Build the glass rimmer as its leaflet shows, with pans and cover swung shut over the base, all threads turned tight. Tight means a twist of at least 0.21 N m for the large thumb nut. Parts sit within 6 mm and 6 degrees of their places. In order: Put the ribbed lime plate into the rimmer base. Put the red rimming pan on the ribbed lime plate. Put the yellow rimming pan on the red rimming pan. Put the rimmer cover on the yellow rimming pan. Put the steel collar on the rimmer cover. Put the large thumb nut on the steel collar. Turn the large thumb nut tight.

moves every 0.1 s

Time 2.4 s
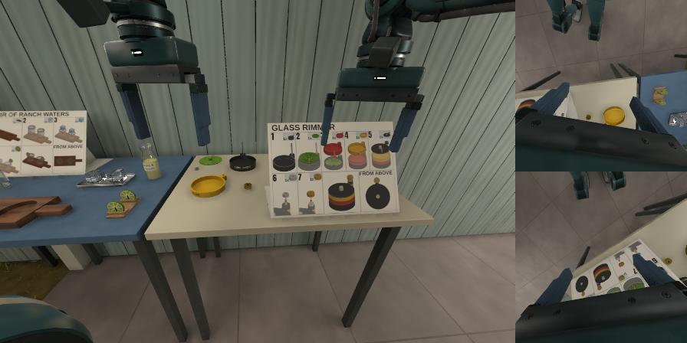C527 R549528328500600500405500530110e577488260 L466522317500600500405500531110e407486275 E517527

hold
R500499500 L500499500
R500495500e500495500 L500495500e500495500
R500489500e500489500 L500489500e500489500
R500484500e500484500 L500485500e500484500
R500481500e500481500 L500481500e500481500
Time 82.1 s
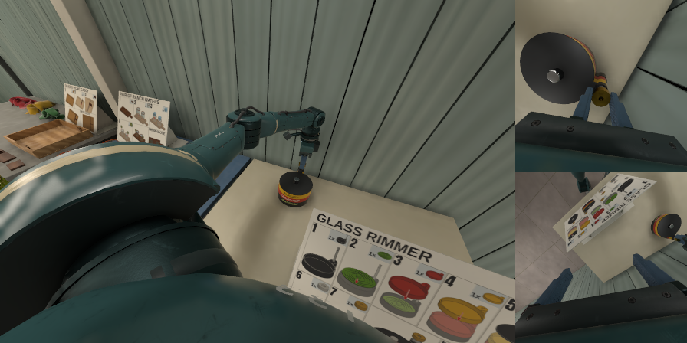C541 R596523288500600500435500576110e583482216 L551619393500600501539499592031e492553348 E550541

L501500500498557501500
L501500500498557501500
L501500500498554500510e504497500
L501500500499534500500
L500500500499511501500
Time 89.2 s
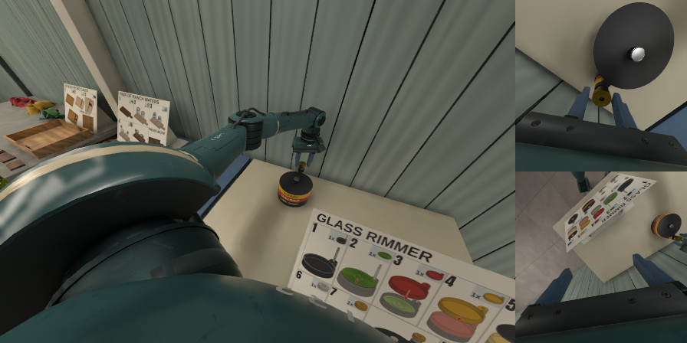C541 R596523288500600500435500576110e583482216 L552619393500600500401500488041e493553347 E550541

L500499500502443499500
L499500500501444500500
L499500500501443500500
L501501500501443500500e501498499
L500500500501447500460
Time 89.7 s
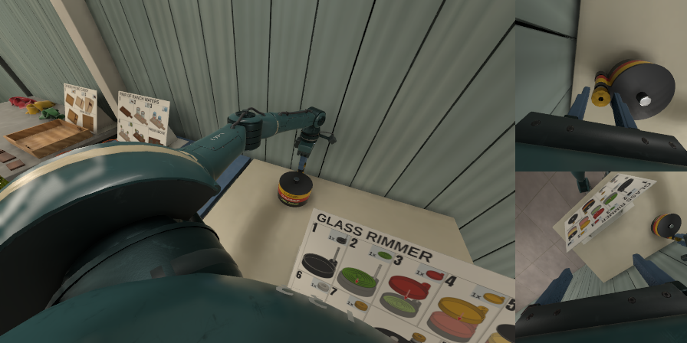C541 R596523288500600500435500576110e583482216 L551619393500600500465500406041e493553347 E550541

L500499500501467500500
hold
hold
L500500500500500500500
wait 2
L500500500500524500500
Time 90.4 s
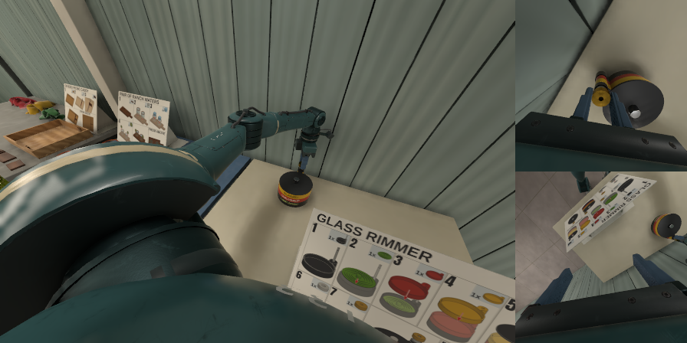C541 R596523288500600500435500576110e583482216 L551619393500600500493500400031e493553347 E550541

L500500500499548500500
L500500500499556500500
L500500500498556500500e501498500
L500500500498556501500
L500500500498556501500
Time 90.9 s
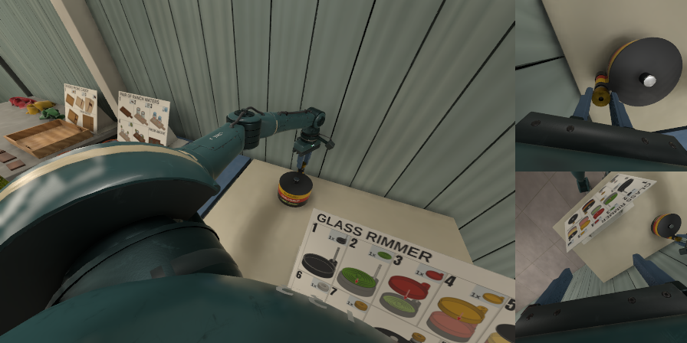C541 R596523288500600500435500576110e584483216 L551619393501600501413501451031e492553348 E550541

L500500501498557501500
L500500501498557501500
L500500501499556501500e504497500
L501500501499557501500
L501500501499556501500
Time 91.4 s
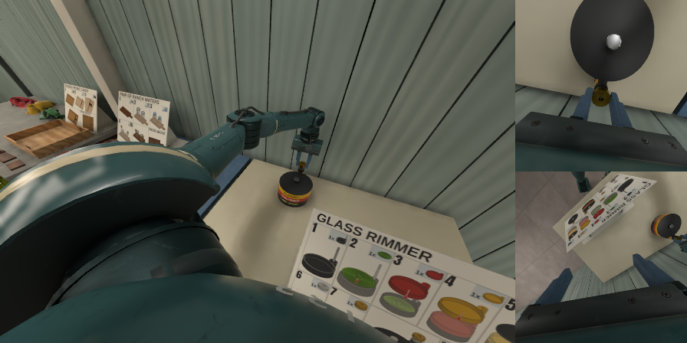C541 R596523288500600500435500576110e584482216 L551619393501600500416501554031e492553348 E550541

L501500501499556501500
L501500500499556500500
L501500500499557500500e500497500
L501500500499558500500
L501500500499557500500
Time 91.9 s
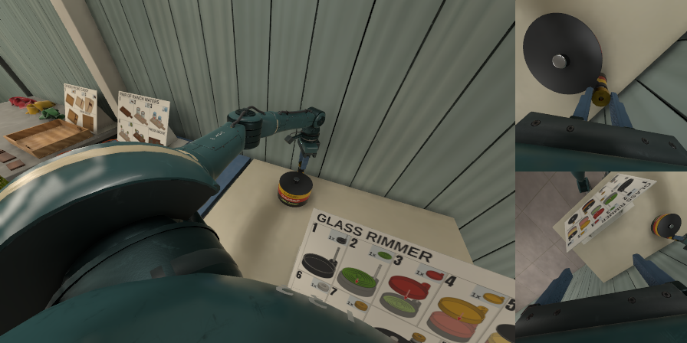C541 R596523288500600500435500576110e583482216 L551619393500600501507499600031e492553348 E550541

L501500500498556500500
L501500500498556500500
L501500500498556500500
L501500500498554501510e503497498
L501500500499534501500
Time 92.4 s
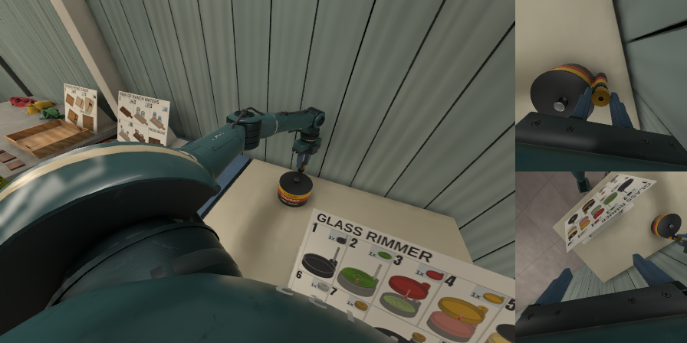C541 R596523288500600500435500576110e583482216 L551619393500600501590500545037e493553348 E550541

L501500499499512500500
hold
L499500500500496500500
L499500500500476500500
L500500500500454500500
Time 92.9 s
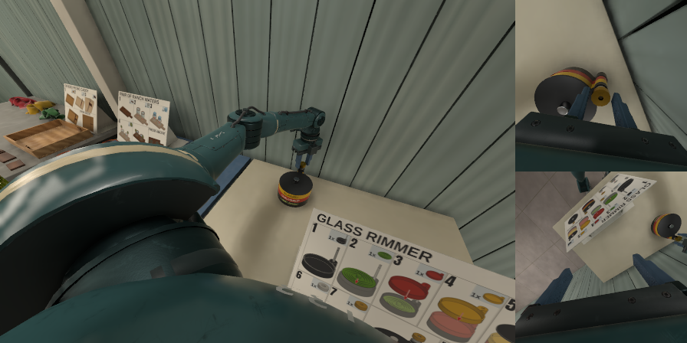C541 R596523288500600500435500576110e583482216 L551619393500600500588500548041e493553347 E550541

L500500500501445500500
L500500500501443500500e502498501
L500500500501443500500
L500500500501443500500
L500501500501443500500
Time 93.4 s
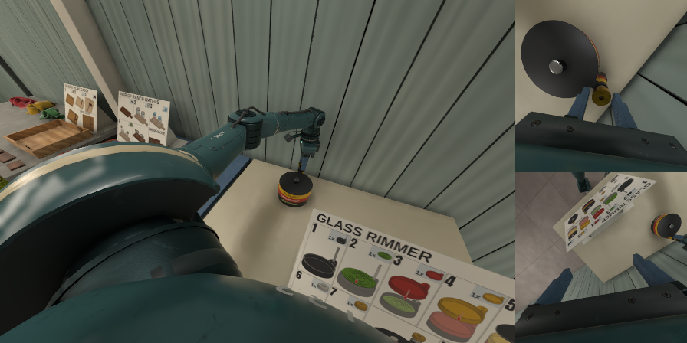C541 R596523288500600500435500576110e583482216 L552619393500600500500500600041e493553347 E550541

L500500500501444500500
L500500500501444500500e500498500
L499500500501444500500
L500499500501443500500
L500500500501443500500
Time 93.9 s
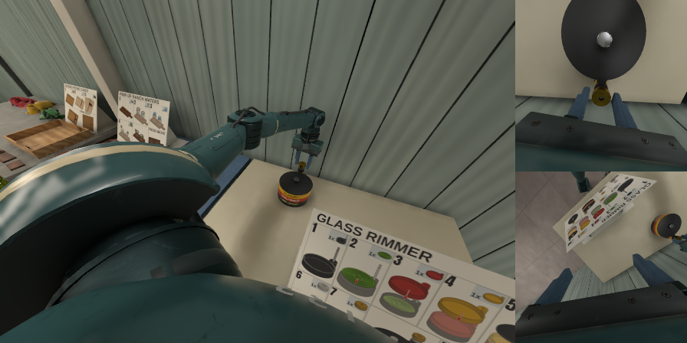C541 R596523288500600500435500576110e583482216 L551619393500600500412500548041e493553347 E550541

L500500500501444500500
L500500500501443500500e500498500
L500500500501444500500
L500500500501444499500
L500500500501443500500
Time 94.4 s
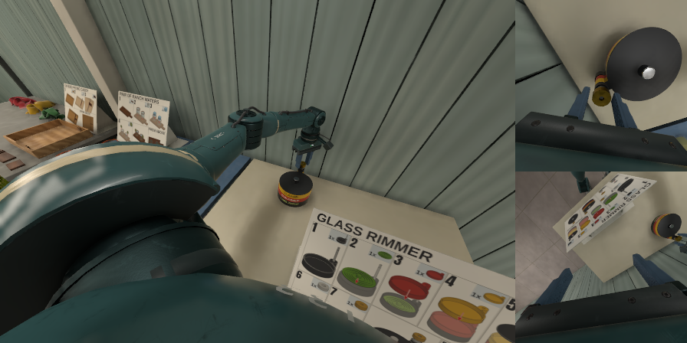C541 R596523288500600500435500576110e583482216 L551619393500600500415500447041e493553347 E550541

L500500500501443500500
L501500500502443500500e500498500
L500500500502447500460
L500500500501467500500
L499501500500488500500
